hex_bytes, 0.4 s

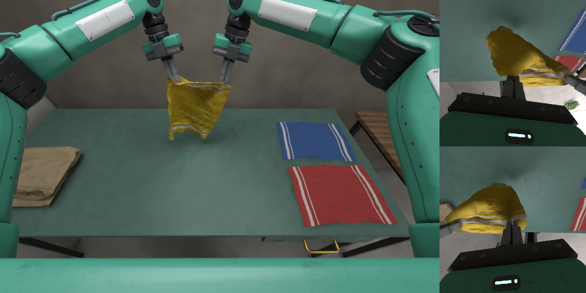R 14 312 558, -24 96 -13, 97 25 -1, 2. L -152 313 561, 23 95 -22, 97 -24 -1, 3. Base. Head 0 50. Camera 1504, 0 77 64, 100 0 0

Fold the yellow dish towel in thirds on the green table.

917A0E85C7EF799803FFF95099A925801776819F94800800800800800
